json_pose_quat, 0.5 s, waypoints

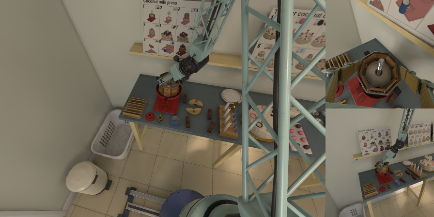R 776 346 195, 44 44 -79, 70 -71 0, 148. Base. Camera 52 227 844, 58 13 -81, 22 -97 0
{"arm": {"position": [0.776, 0.346, 0.195], "rotation": [0.126, -0.874, -0.359, -0.301], "gripper": 0.148}, "base": [0.000, 0.000, 0.000]}

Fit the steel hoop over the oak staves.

{"arm": {"position": [0.776, 0.346, 0.183], "rotation": [0.125, -0.875, -0.359, -0.301], "gripper": 0.135}}
